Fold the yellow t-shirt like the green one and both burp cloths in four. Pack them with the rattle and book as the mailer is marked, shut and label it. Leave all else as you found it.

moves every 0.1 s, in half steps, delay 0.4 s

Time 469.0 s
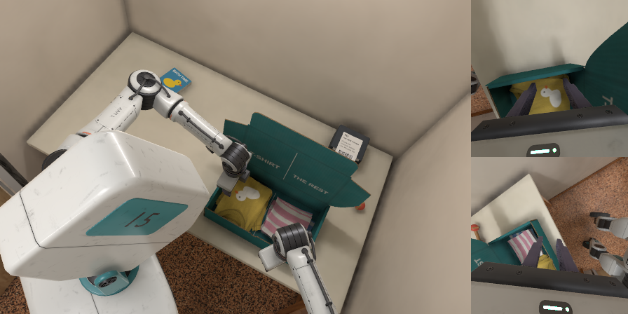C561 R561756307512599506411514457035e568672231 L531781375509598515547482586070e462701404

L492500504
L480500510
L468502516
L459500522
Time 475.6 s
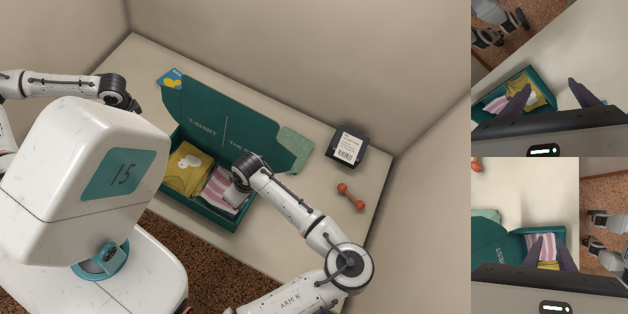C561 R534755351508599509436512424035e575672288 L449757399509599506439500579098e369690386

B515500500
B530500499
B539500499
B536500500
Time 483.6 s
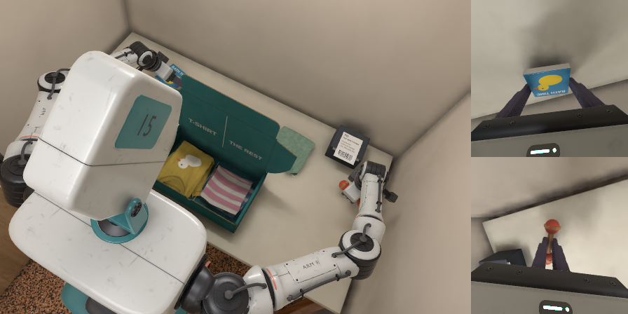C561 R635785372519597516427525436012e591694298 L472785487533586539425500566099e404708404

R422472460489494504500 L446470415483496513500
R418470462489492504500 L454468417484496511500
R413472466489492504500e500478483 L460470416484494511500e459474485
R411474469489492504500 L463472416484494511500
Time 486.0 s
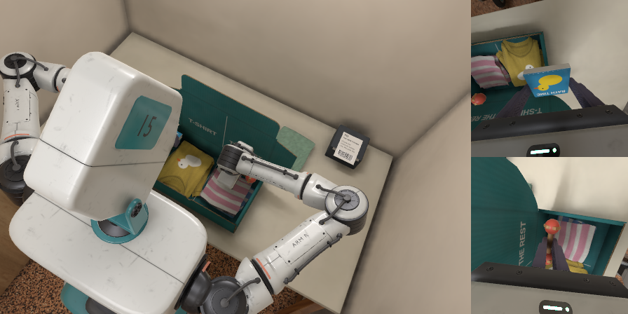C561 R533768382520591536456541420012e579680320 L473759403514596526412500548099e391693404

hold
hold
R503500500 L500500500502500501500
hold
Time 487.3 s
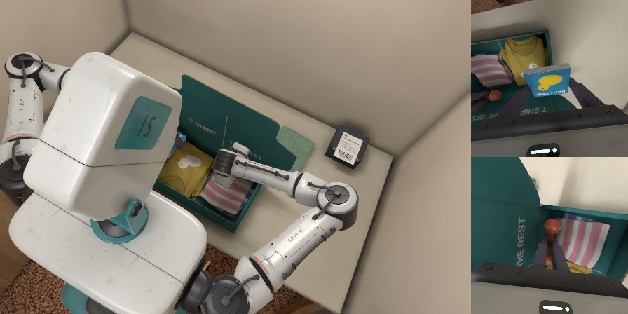C561 R534773385522589539457545422012e578683321 L474759402515595527412500548099e392693404

R502532504
R502522504
R502514501
R500506500
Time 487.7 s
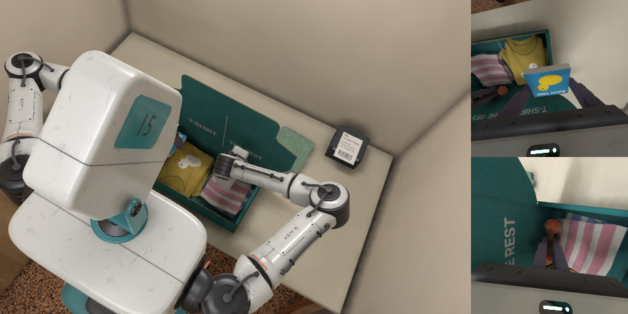C561 R536784389523588541457547423012e576690324 L474759402515595527412500548099e392693404

R500502500
hold
hold
R500500500500500500511
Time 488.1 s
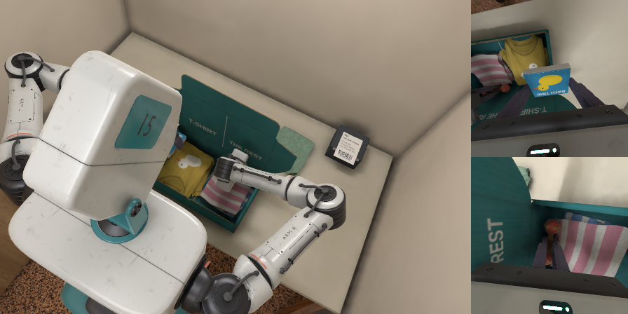C561 R536788390522588541457547423012e576693324 L474759402515595527412500548099e392693404

hold
hold
hold
hold
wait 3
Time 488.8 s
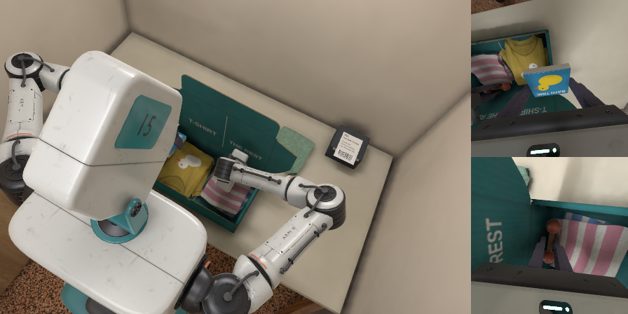C561 R536788390522588541457547423023e576693324 L474759402515595527412500548099e392693404

hold
hold
R498500499
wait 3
R500498500
R498492496
R494482491 L501498498
R492466484497500500500 L502498497
R490452480 L505500496
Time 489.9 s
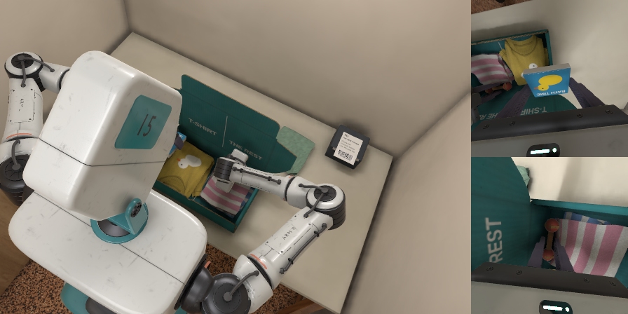C561 R536788389522588541457547423023e575693324 L474759402515595527412500548099e392693404

R489444474495500504500 L508500496
R491438468491500506500e513450482 L509500494501500498500
R498428459488500506500 L513500492
R504420454486500505500 L516500489504500498500
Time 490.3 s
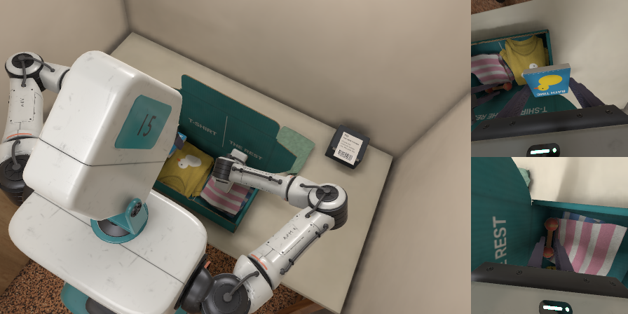C561 R534782387522589541457546422023e577689323 L475759402515595527412500548099e393693404

R514418453485500507500 L519500487
R524418458486500509500 L523500485504500498500
R533420465487500508500 L533502479504500498500e545500506
R543422469488500506504 L545502473505500496500e557500507
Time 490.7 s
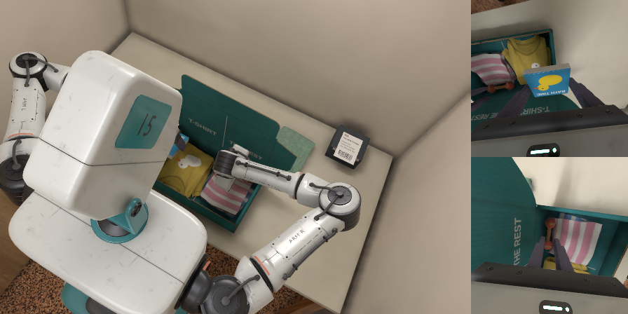C561 R533767379519592534456539419023e581677317 L477759400516595528412500548099e396694405

R551424471488500506500 L555502469506500495500e572508503
R554426470488500506500 L564506463508500496500e583510502
R551432471489500504500 L570508459507500498500e592508496
R548438476489502504500 L574508457506502495500
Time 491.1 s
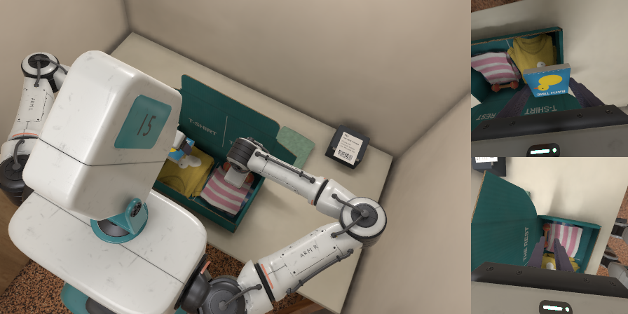C561 R538751371514595526454530416023e586670307 L482760397517594531412500548099e402694406

R548442488489502504500 L578514455508502493500
R550446507489500504500e496484495 L579518454509500494500
R549456524489500504500e491484516 L578520455509500494500
R546468539489500504500e486488537 L571526458509500494500
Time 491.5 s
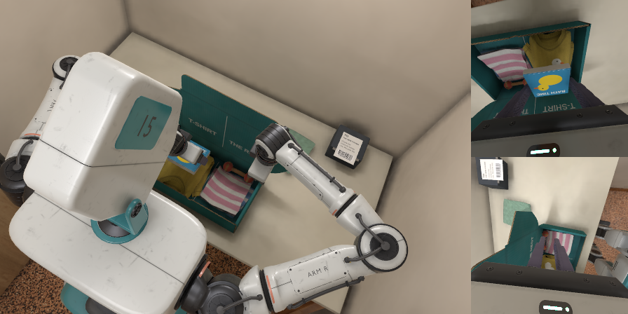C561 R549734364509598518453521414023e590666293 L496761389519591536412500548099e421696406

R539482551489500504500e480492550 L559536467506500495500
R534494555489500504503 L546542474505502496500
R528498550490500503500 L532536484504502495500
R522500538493500502500 L518530489502500497500
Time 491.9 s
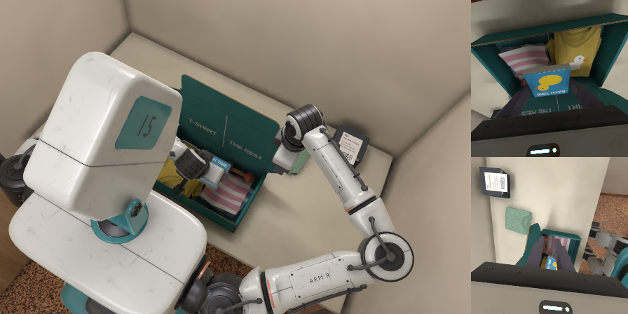C561 R561721366504599509452510413027e588663293 L516765378523587543412500548099e447701398

R510500520 L508516496
R504500505 L501504498
hold
hold
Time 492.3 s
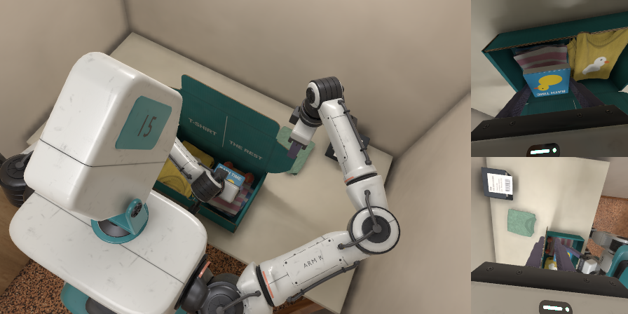C561 R568720377500600500452500412029e584663305 L525774373526585546412500548099e454707392

hold
hold
L500506500
L500514500
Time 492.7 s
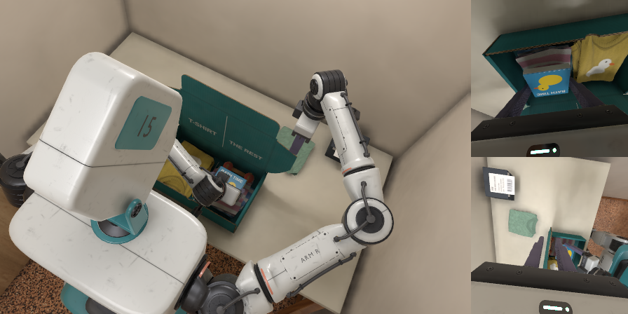C561 R569720379500600500452500412030e583663306 L526775372526585546412500548099e454707392

L500524500e502504497
L500530500
L500530497
L500530497
L500524500
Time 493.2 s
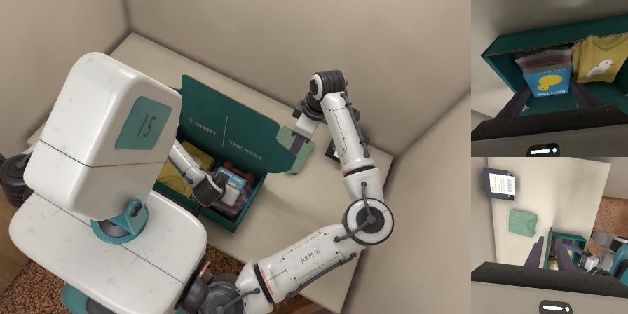C561 R569720379500600500452500412030e583663305 L526777372526585546412500548099e454708392

L500518500
hold
hold
hold
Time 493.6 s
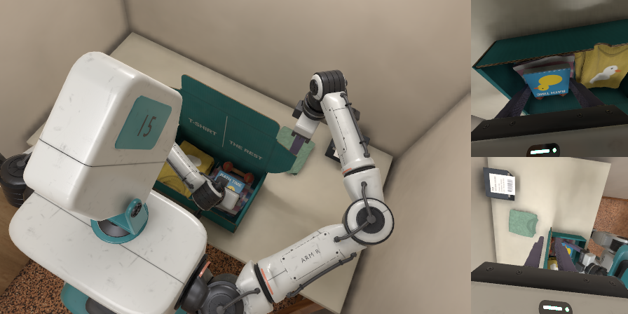C561 R569720379500600500452500412030e583663305 L526784372525585546412500548099e455710391

L499500502500500500511
hold
hold
hold
hold
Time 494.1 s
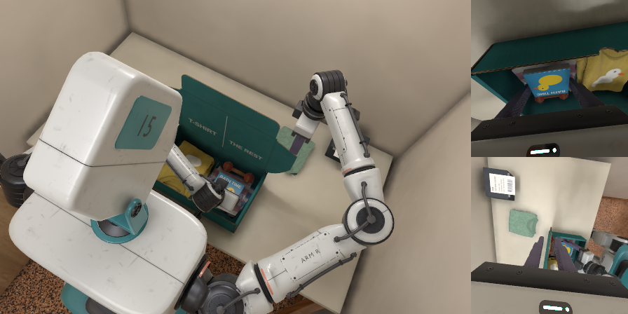C561 R569720379500600500452500412030e583663305 L526786372526585546412500548099e454712390

hold
hold
hold
hold
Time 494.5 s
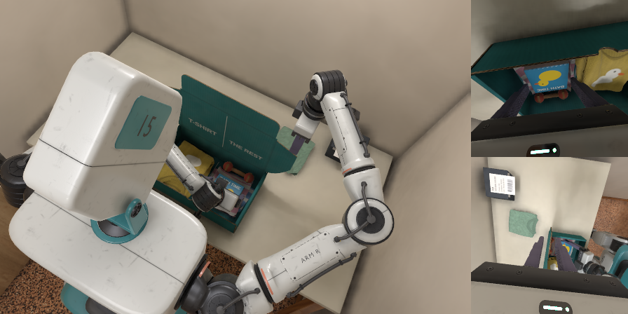C561 R569720379500600500452500412030e583663305 L526786372526585546412500548110e454712390

L498488496
L498474493499500502500
L495458494496500502500
L494446495495502504494e495468514
L489440502494512505500e483460523
L485440507492522507500e467458531
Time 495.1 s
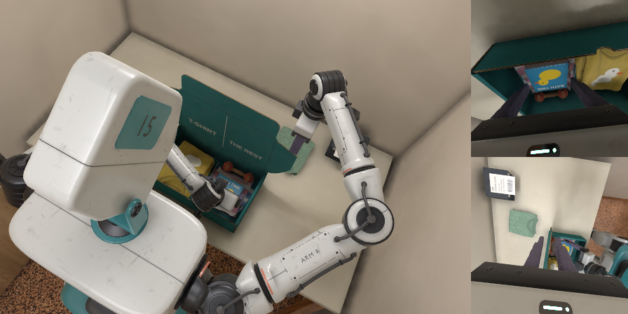C561 R569720379500600500452500412030e583663305 L525784372526585546412500548110e454711391

L475440517490528507494e448458536
L465438524490530507500e434454539
L459440529490530510494
L456442532490530510500
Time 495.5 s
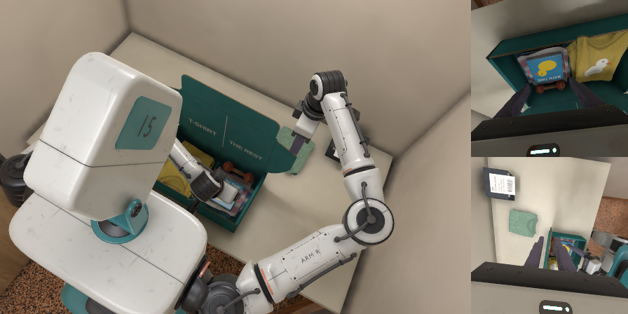C561 R569720379500600500452500412030e583663305 L523770372526588539417500556104e450703396

L455446531491532508494
L453448533493532510500
L450450535496532512494
L448452536496532512500
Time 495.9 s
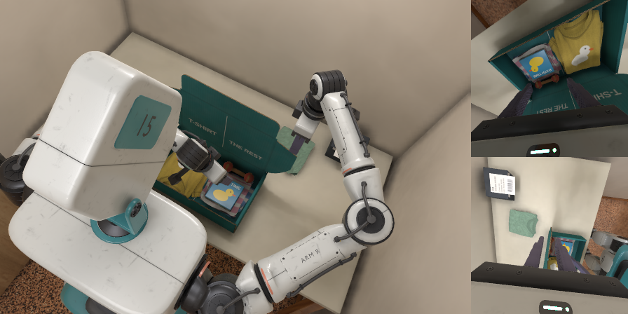C561 R569720379500600500452500412030e583663305 L514757378528593526433500574092e434693404

L446454540496532512494
L443456540497532510500
L443458540497532510494
L445460541496532512500
